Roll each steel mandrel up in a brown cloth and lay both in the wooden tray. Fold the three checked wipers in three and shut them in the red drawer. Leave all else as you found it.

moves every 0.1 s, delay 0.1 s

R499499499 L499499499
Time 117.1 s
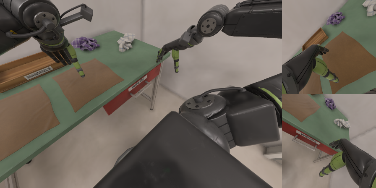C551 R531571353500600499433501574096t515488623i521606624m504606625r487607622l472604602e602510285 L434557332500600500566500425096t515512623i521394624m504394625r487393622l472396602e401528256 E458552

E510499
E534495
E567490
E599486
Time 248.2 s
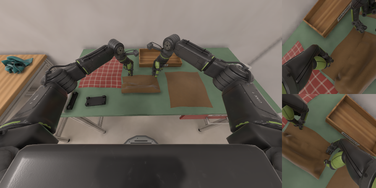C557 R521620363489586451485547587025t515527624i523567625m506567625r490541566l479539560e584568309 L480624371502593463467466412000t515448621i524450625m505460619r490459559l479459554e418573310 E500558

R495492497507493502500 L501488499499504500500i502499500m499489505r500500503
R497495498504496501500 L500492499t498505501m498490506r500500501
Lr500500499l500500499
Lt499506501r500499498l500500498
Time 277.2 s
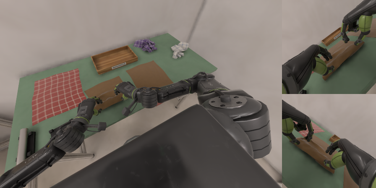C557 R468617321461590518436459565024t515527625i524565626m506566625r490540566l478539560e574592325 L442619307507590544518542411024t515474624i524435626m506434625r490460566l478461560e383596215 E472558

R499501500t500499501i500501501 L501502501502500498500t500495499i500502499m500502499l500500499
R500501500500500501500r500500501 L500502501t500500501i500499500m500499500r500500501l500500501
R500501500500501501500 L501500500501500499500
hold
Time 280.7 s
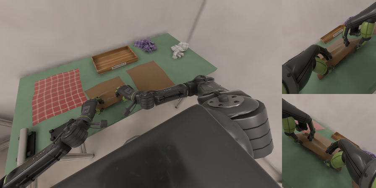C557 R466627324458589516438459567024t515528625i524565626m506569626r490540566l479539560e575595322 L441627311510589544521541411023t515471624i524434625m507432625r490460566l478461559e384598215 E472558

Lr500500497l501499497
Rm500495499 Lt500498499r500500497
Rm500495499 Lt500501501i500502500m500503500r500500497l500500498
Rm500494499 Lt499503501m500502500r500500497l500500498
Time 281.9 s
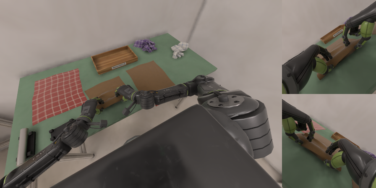C557 R465627324458589516438459567022t515528625i524565626m506566626r490540566l479539560e575595322 L441627311510589544521541411019t515469624i524435625m506434625r490459562l478460556e384598215 E472558

Lr500500501
Lr500501501
hold
Rm500495499
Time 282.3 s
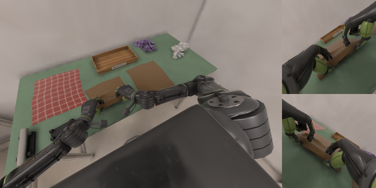C557 R465627324458589516438459567022t515528625i524565626m506565625r490540566l479539560e575595322 L441627311510589544521541411020t515469624i524435625m506434626r490459564l479460558e384598215 E472558

hold
hold
Lr500500501
hold
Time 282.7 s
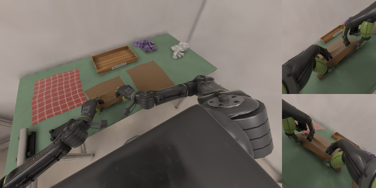C557 R465627324458589516438459567022t515528625i524565626m506565625r490540566l479539560e575595322 L441627311510589544521541411020t515470624i524435625m506434626r490460565l479460558e384598215 E472558

hold
Rm500496499
hold
hold
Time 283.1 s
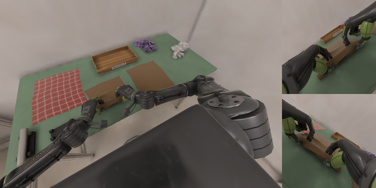C557 R465627324458589516438459567022t515528625i524565626m506565625r490540566l479539560e575595322 L441627311510589543521541411020t515470624i524435625m506434626r491460565l479460558e384598215 E472558

hold
hold
hold
hold
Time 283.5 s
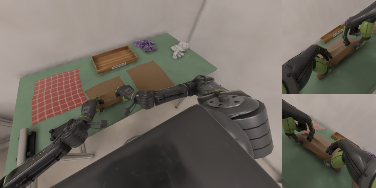C557 R465627324458589516438459567022t515528625i524565626m507565625r490540566l479539560e575595322 L441627311510589543521541411020t515470624i524435625m506434626r491460565l479460558e384598215 E472558

Rm500497500
hold
Rm499498500
hold
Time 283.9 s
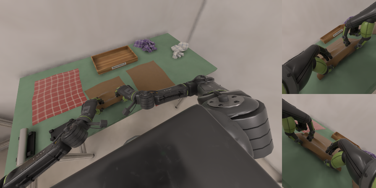C557 R466627324458590515438460567022t515528625i524565626m507565625r490540566l479539560e575595322 L441627311510590543521541411020t515470624i524435625m506434626r491460565l479460558e384598215 E472558

hold
hold
Rm500497499
hold
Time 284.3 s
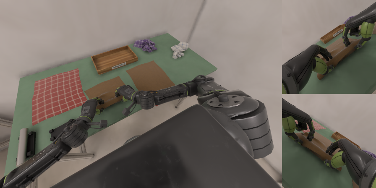C557 R466627324458590515438460567022t515528625i524565626m506565626r490540566l479539560e575595322 L441627311510590543521541411020t515470624i524435625m506434626r491460565l479460558e384598215 E472558

hold
Ri500500499
Rm500498499 Lm500501500
hold
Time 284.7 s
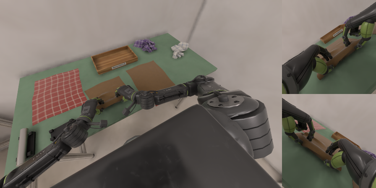C557 R466627324458590515438460568022t515528625i524565626m506565625r490540566l479539560e575595322 L441627311510590543521541411020t515470624i524435625m506434625r491460565l479460558e384598215 E472558

hold
hold
R500500500497500498500 L500502500497500499500
R499500501495500497500m501498500 L499501502494500497500
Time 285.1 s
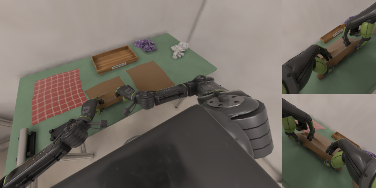C557 R466628324459590515438460568022t515528625i524566625m506565625r490540566l479539560e575595322 L441627311510590543521541411020t515470624i524435625m506434626r491460565l479460558e384598215 E472558

R499499503494500496500i500500501 L499501502493500497500
R499499503493500496500 L499500502493500497500
R498499503492500496500 L498500502492499496500
R498498503492500496500 L498500503491499496500
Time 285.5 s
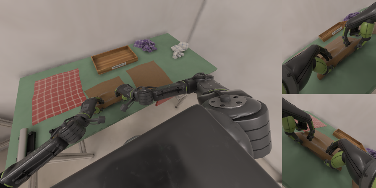C557 R465628325463593507436469571022t515528625i524566626m507565625r490540566l479539560e573592325 L440627311514592536523532408020t515470624i524435625m506435626r491460565l479460558e383596218 E472558

R499498502492500496500m499499499 L499500503491500495500
R499499502492500496500t499501499 L498500502491500495500
R498499503491500495500 L498500502491500495500
R498498503491500495500 L498500503491500495500
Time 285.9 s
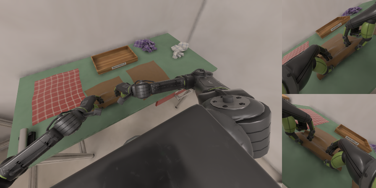C557 R465627325469595495435482574022t515528625i524566626m506565625r490540566l479539560e571589328 L440626312521595524525518405020t515471624i524436625m506435626r491460565l479460558e382593222 E472558

R498498503491500495500i500499499 L498500503490500495500
R498499503491500495500m500500501 L498500503490500495500
R498499504490500495500 L498501503490500495500
R498499504490500495500 L498501503490500495500e498491513
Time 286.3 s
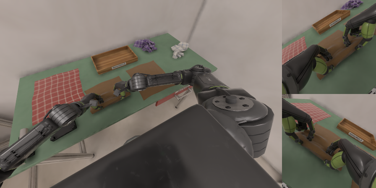C557 R464627326477596482434498575022t515528624i524565625m506564625r490540566l479539560e568586331 L439626314528595510526503403020t516471624i524436625m506435626r491460565l479460558e381591227 E472558

R498499504490500495500t500501500 L498501503490500495500
R498500503490500495500m500501500e492491507 L498501503490500495500
R498500503490500495500 L498501503490500494500
R498499503490500495500 L498501503490500494500
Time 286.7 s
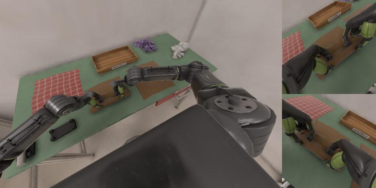C557 R464627328483594469434513574022t515528624i524565625m506565625r490540566l479539560e564583334 L439627315534594498526489404021t516471624i524436625m506435626r491460565l479460558e380587232 E472558

R499499503491500495500 L498501503490500495500
R499500503491500495500t500501501 L498501503490501495500
R498500503491500495500 L499501503490501495500
R498500503491500495500 L499501502491500495500
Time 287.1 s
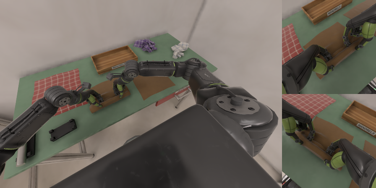C557 R463628329490589456436529571022t515528624i524565625m506566625r490540566l479539560e561581335 L438627316542589484524472407021t516472624i524436625m506435625r491460565l479460558e381586237 E472558

R498500503491500495500 L499501502491500496500
R499501502491500495500t500500499 L498501502491500496500
R499501502492500496500 L498501502492500496500
R499500502493500496500 L499501502493500496500
